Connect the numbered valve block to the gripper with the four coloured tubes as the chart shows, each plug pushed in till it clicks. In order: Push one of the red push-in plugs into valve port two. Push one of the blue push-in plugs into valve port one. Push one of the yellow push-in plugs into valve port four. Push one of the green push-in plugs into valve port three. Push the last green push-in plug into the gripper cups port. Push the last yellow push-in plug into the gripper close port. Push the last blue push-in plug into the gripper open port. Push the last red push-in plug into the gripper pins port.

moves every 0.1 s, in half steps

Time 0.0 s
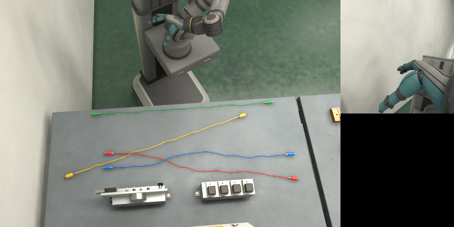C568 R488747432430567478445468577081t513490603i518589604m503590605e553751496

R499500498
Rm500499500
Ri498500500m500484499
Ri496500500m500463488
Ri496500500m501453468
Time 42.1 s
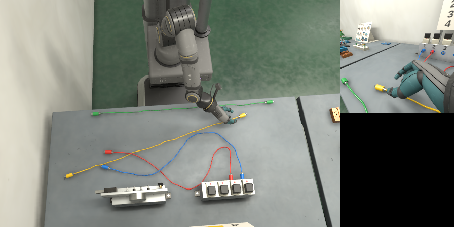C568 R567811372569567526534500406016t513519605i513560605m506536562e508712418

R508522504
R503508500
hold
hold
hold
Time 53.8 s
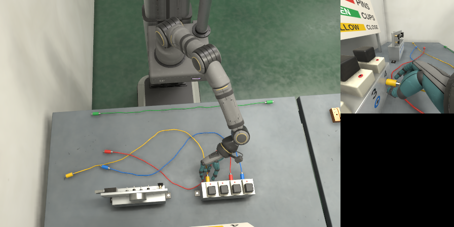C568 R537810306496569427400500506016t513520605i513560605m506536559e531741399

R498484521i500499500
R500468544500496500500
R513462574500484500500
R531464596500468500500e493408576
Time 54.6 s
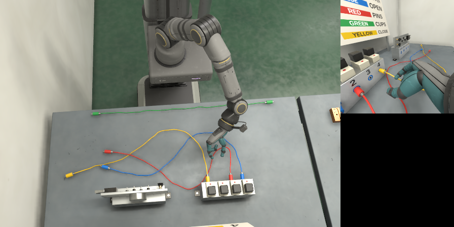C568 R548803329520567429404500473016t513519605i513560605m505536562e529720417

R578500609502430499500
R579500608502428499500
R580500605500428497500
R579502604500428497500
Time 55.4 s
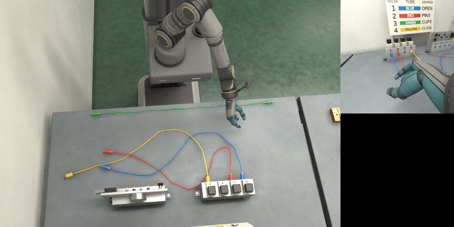C568 R575804364566567465453500412016t513519605i513560605m505536562e521710431

R586506601500426497500
R588508597500426497500
R586512596500428497500
R578520592500434500500
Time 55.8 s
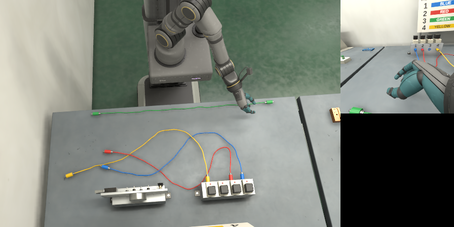C568 R590805382575566493491500400016t513519605i513560605m505536562e521710432

R562536569500454500500
R545546539499472498500
R526538516500488497500
R513522505
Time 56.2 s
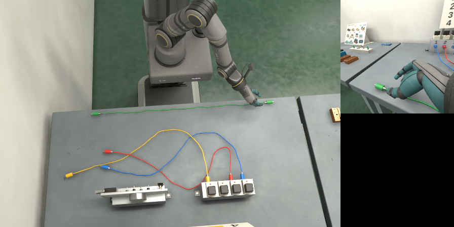C568 R598812391574566509512500401016t513519605i513560605m505536562e526713427

hold
hold
hold
hold
R514508500500502500500
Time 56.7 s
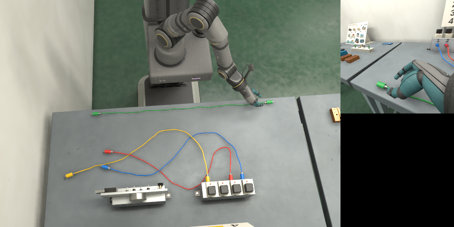C568 R599813391575566509512500401016t513519605i513560605m505536562e527714426

R531518502500504500500
R544526503500506500500
R547530504500506500500t500503500i500497500
R538528502t500506500i500494500
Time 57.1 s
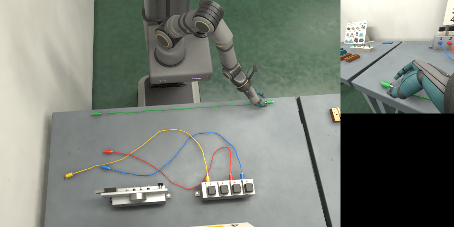C568 R605816392575566507510500400016t513520605i513559606m505536562e532718425

R526526501
R513516501500502500500t499505500i500494500
R504510499t499505500i500494500
Rt500505500i501494500
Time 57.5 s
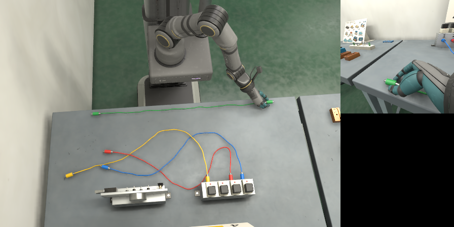C568 R609820392575566506509500400006t513526605i513552606m505536562e536721424

R499502498t500503500i501495500
Rt500507497i501492497m500500499
R499498498t500515494i502485493m500500497
R498486501t501521492i503480491
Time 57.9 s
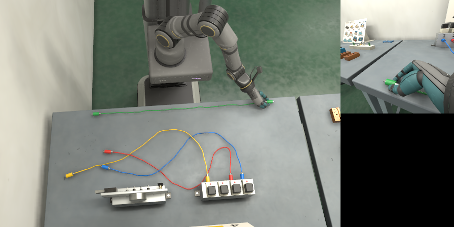C568 R609820392575566506509500400003t514527604i513549605m505536561e536721424

R497466500m500500497
R497444500t501514495i501487495m500500497
R499430498t503508498i497492497
R499432498t505508498m500500497
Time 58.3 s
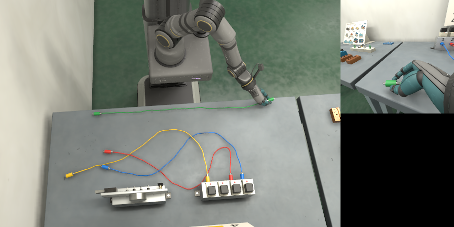C568 R609813392575566506508500400003t510528604i515549605m505536558e532716427

R497444500t506509497
R497462500t503509497i500492497m500500497
hold
hold
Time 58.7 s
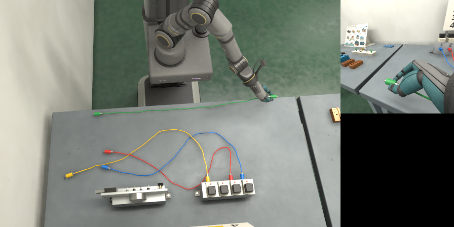C568 R609806392575566506508500400003t514527604i513550605m505536554e527713431

Rm500501499
R499498498
hold
R488498486500508500500
R468498466500522500500
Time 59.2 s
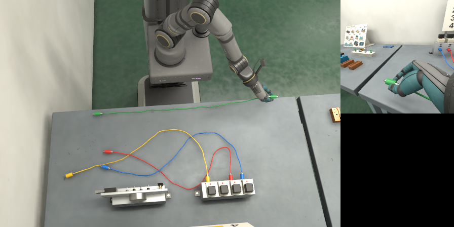C568 R608805391575566505506500400004t514527604i513550605m505537553e527713431

R443496440500538500500
R422494418500552500500
R409492403500562500500
R404492396501568502500t500511497i502489496m500501499
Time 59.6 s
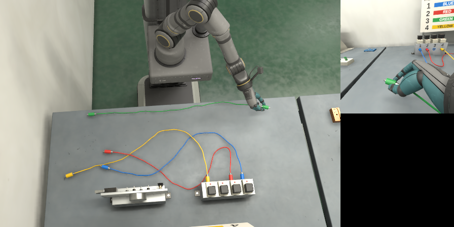C568 R596804378574566484479500402004t514527604i513550605m505537553e526712432

R405492394501570502500t500513496i502487495
R403494392501570502500t500515495i502485494
R403496392501570502500t501517494i503484494
R403498392500570500500t501519493i503482493e518516480
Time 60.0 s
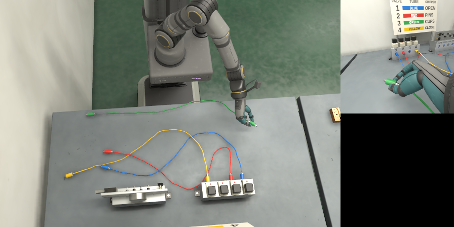C568 R581804359562566458443501418004t514528604i513550605m505538553e526712430

R403500392500570500500i504481492
R403500392501570502500
R405500391500570503500
R405502391501570502500
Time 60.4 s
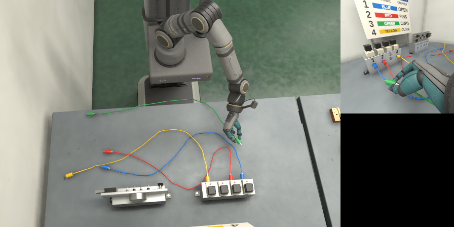C568 R565804341541567438416500445004t514528604i513549605m505538553e529716425

R407504390500570500500
R407504390500568500500t501516494i503484493
R419510393500560500500t501510497i502490497
R438520402501546502500t500508497i501492497
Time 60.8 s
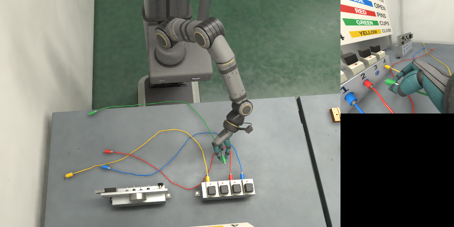C568 R551805323516567428402500479004t514528604i513550605m505538553e532724415

R461530415501530502500t501510497i502490497
R482534430t501513496i502487495
R493530449t501515495i502485494
Rt502517494i503483493
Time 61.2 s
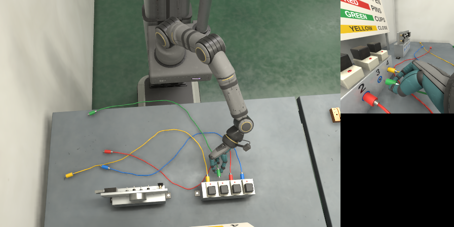C568 R547810313508568427401500489004t513528604i513550605m505538553e534735405

Rt502518493i504482492
Rt501512496i502488496
Rt501508498i497491497
Rt505507498
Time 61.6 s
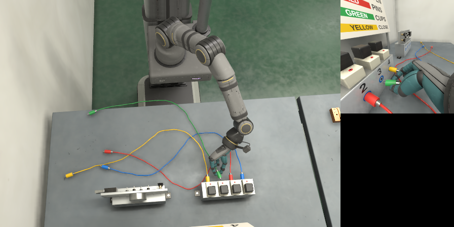C568 R547811311508567427401500488004t511528604i515550606m505538553e535736404

hold
Ri500491497
hold
hold
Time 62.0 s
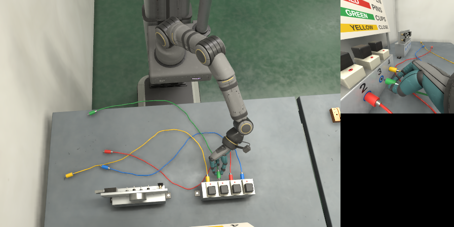C568 R547811311509567427401500488004t515527604i513550605m505538552e535736404

hold
hold
hold
R498498494502500499500t499509498
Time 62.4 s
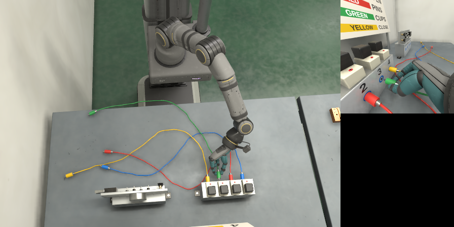C568 R547811311509567427401500488004t515527604i513550605m505538552e535736404

R500496490504500499500
R501496487
R501498487
R499498488
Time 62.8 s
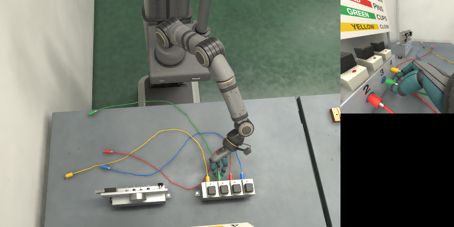C568 R548810309509569428401500488004t514527605i513550605m505538552e534737403

R499500488
hold
Rt501510497i502490497
Rt502512496i502488496
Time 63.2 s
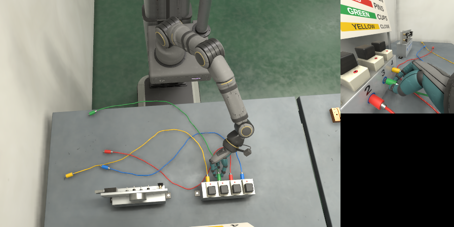C568 R548810308508569428401500488004t513528605i513550606m505538552e534738403

Rt502514495i502486495
Rt502515494i503484493
Rt502517493i503482492
R499498496500504500500t503526488i505474486
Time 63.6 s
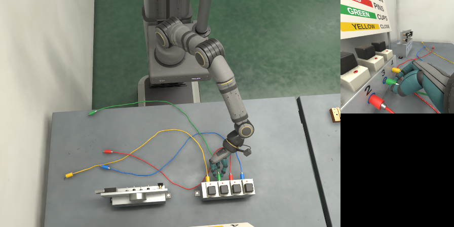C568 R548810308508569428401500488003t514528604i513550605m505538552e534738403

R500498497500512500500t504530485i506470483
R502498496500520500500
R502500496500526500500i506470483
R501500494500524500500
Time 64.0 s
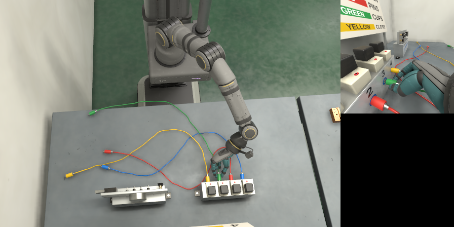C568 R548810308501569428400500499003t513529604i514549605m505538552e535741401

R500500493500518500500
hold
hold
hold
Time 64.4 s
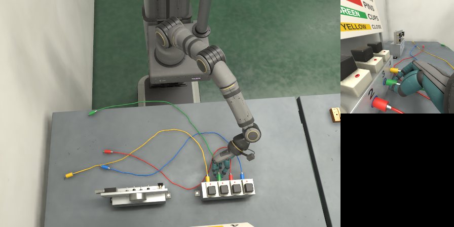C568 R548810308496569428400500505002t511529604i514550605m505538552e536745400

hold
R497500492
R497500490t507530485i506470483
R497500485
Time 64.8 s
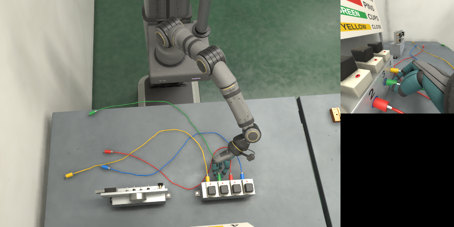C568 R548810308496569428400500505002t511529604i513550605m505538552e536745400

R498500484
R497500482
R499500481
R498502480t510529485
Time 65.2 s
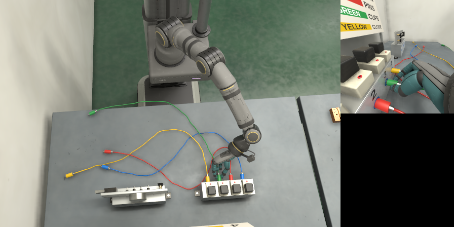C568 R548810307496569428400500505002t510529603i513550605m505538552e536747399

R499502478499500498500
hold
hold
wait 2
R499500491
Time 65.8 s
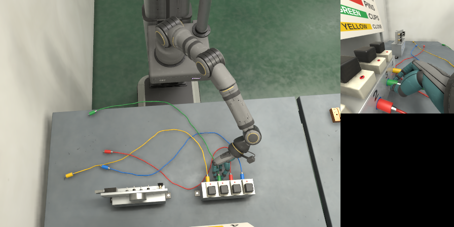C568 R548810306496569428400500506002t510530603i513550605m505538552e536748399

R498500497
R498500501
R498498504
R498498504
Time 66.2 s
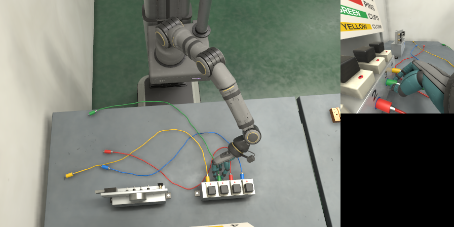C568 R548810306497569428400501505002t512529604i513550605m505538552e536747399

hold
Rt509530484
hold
hold
